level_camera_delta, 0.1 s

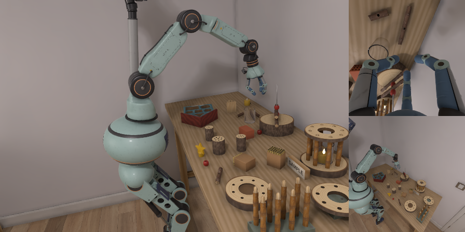R 416 428 1354, 21 98 -2, 97 -21 -8, 39, tips 0 -28 147, 24 14 146, -24 14 147. Base. Camera 584, -4 35 93, 99 12 0

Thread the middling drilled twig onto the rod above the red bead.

R502550513500488512499t500500500i501500500m500500500 B500500500
